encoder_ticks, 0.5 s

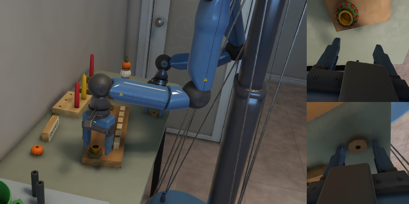R joints -14 -29 110 15 -75 110, 249 -114 18, 4 27 -96, -99 15 0, 59. L joints 25 -7 110 0 -103 -128, 361 347 102, 0 0 -100, -97 23 0, 71. Torso joints 792. Base. Camera 61 1308 803, 12 -88 -46, -98 -19 11
1884,1720,3295,2221,1196,3297,59,2332,1966,3300,2046,881,590,71,792,0,0,2048

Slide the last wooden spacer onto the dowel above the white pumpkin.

1883,1720,3293,2222,1199,3297,31,2332,1966,3300,2046,881,590,71,792,0,0,2048
